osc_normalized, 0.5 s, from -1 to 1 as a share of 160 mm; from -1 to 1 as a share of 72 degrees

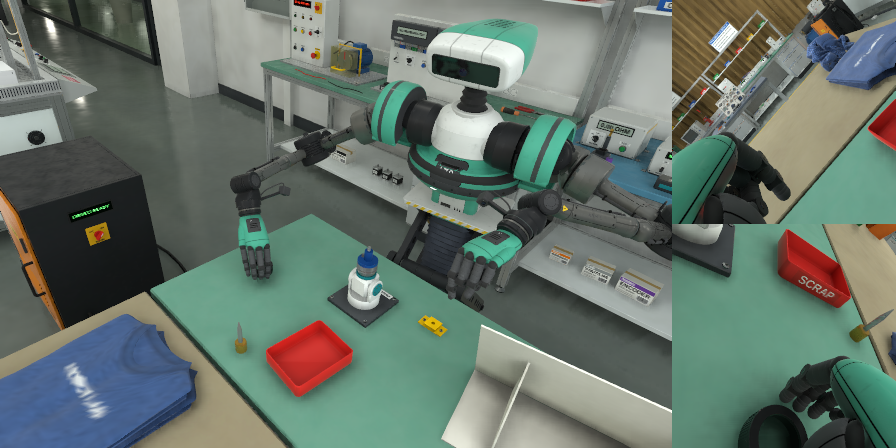R 497 -318 22, 0 1 -100, 57 82 1, 74, tips 15 2 125, 21 91 126, 4 91 125, -12 92 122, -28 94 108. L 490 209 227, 40 -1 -92, -85 36 -38, 19, tips 15 -23 124, 15 -71 125, 6 -43 74, -10 -40 66, -22 -40 59. Base. Camera 1130 367 763, -68 -48 -55, -60 80 5

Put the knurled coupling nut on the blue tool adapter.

[-0.001, -0.001, -0.022, 0.000, 0.000, 0.000, -0.45, -0.001, 0.018, 0.000, 0.000, -0.016, 0.000, 0.000, -0.024, 0.000, 0.000, -0.022, 0.000, 0.006, -0.022, 0.006, 0.000, 0.000, 0.000, 0.000, 0.000, 0.000, 0.60, 0.000, 0.000, 0.000, 0.000, 0.000, 0.000, 0.000, 0.000, 0.000, 0.000, 0.000, 0.000, 0.000, 0.000, 0.000, 0.000, 0.000, 0.000]
